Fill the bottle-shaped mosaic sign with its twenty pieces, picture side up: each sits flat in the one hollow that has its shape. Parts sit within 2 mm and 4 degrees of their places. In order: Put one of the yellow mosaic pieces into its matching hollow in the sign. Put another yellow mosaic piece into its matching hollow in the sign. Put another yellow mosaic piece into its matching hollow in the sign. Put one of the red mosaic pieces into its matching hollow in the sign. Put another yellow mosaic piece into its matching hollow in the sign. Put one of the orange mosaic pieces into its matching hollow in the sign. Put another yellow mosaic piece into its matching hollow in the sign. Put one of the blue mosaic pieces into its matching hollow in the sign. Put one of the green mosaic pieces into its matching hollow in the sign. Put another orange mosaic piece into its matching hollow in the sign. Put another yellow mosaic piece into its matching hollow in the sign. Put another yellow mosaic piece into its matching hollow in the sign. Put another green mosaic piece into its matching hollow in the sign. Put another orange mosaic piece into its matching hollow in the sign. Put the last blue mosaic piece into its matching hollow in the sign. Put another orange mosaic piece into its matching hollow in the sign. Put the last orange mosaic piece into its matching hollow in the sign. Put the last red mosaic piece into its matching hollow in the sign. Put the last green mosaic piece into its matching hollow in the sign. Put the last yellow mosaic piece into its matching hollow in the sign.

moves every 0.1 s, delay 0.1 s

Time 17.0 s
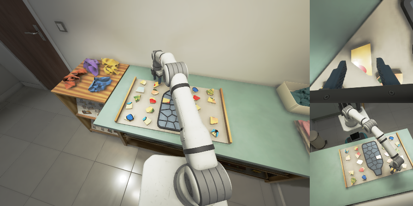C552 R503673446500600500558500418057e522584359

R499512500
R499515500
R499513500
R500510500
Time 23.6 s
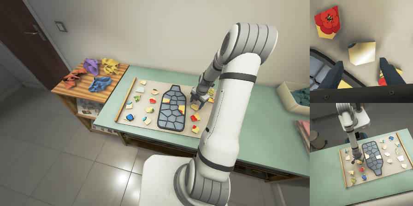C552 R571672384499600500558501418068e558538330

R502501500500501499500
hold
hold
R500506500
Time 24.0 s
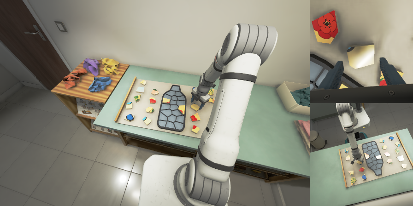C552 R572673384500600500557500418068e558539330

R499513500
R499515500
R500513500
R500510500
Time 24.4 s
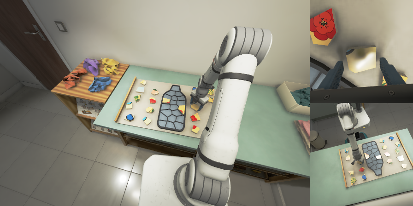C552 R572678384500600500557500418068e559542334

R500507500
R500504500
hold
hold
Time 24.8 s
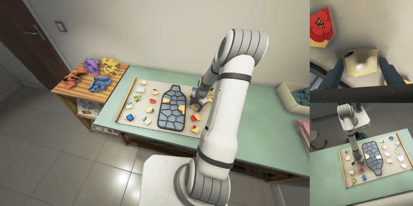C552 R572681384500600500557500418068e559543335

R500500500500500500471
hold
hold
hold
hold
